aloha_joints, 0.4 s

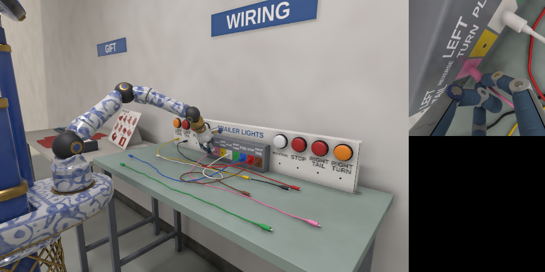R joints -8 52 -57 86 83 50 108, 672 -245 65, 58 -4 -81, -81 7 -58, 19, tips 0 26 112, 8 11 144, -7 10 144. Torso joints 500. Base. Camera -343 -999 426, 76 61 -22, 62 -78 -1
[-0.141, 0.907, -0.989, 1.506, 1.445, 0.874, 1.882, 0.13, 0.000, 0.026, 0.112, 0.008, 0.011, 0.144, -0.007, 0.010, 0.144, 0.500, 0.000, 0.000, 0.000]

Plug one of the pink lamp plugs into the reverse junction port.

[-0.144, 0.888, -0.972, 1.558, 1.482, 0.850, 1.819, 0.10, 0.000, 0.026, 0.111, -0.009, 0.000, 0.132, 0.010, -0.001, 0.133, 0.500, 0.001, 0.000, 0.001]
